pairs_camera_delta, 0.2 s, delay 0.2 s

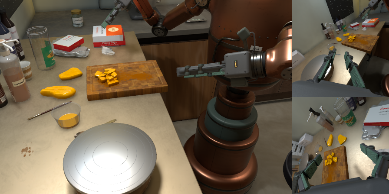R -199 -350 1179, -58 81 -6, -31 -15 94, 138. L 122 -72 709, -80 4 59, 59 4 80, 34. Camera 1526, 0 -80 -60

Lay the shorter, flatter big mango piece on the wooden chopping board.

R: position x=-40 y=+46 z=-22 rotation rx=+5.0 ry=+18.6 rz=+3.2 | L: position x=-51 y=+14 z=+58 rotation rx=-14.3 ry=-0.6 rz=-1.1 grip=-34
